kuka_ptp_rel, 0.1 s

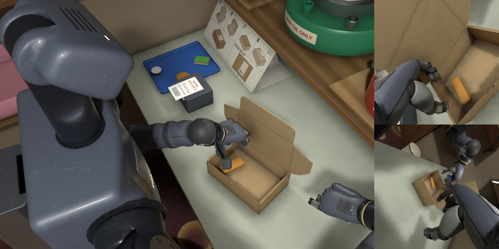R joints 37 26 -29 79 87 -94 -111, 523 -130 177, 24 36 -90, -66 74 12, 47, tips 15 5 124, 15 89 125, 6 44 74, -10 41 66, -22 39 60. L joints -6 16 -29 126 -21 -90 32, 397 183 112, -2 23 -97, -99 -12 -1, 61, tips 15 -9 124, 23 -84 125, 6 -86 125, -10 -40 66, -22 -39 60. Torso joints 827. Base. Camera 124 -419 1064, 15 61 -78, 93 -35 -10

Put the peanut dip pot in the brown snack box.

R: PTP_REL {A1 -0.03, A2 0.02, A3 0.01, A4 0.06, A5 0.00, A6 0.01, A7 0.02}
R: GRIP(46.3)
L: PTP_REL {A1 -1.60, A2 -0.25, A3 1.19, A4 1.34, A5 -1.47, A6 -1.01, A7 1.89}
L: GRIP(56.3)
L: SET_thumb({thumb_x 0.0, thumb_y -2.1, thumb_z 0.2})
L: SET_index({index_x 0.0, index_y 1.6, index_z 0.2})
